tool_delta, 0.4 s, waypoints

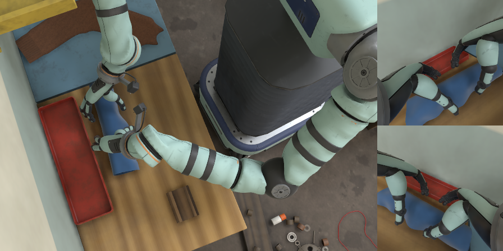R -204 1120 272, 20 90 -38, -95 8 -31, 70, tips 13 -1 104, 18 80 105, 3 83 105. L -185 1125 217, -6 90 43, 95 -8 31, 77, tips 13 5 104, 18 -84 105, 3 -85 105. Base. Camera 1174, 0 98 21, 100 0 0

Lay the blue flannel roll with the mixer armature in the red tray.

R491502534500501500498t500500500i500499500m500496500 L491498528500500500493t500497501i500504500m500505500 B500500500
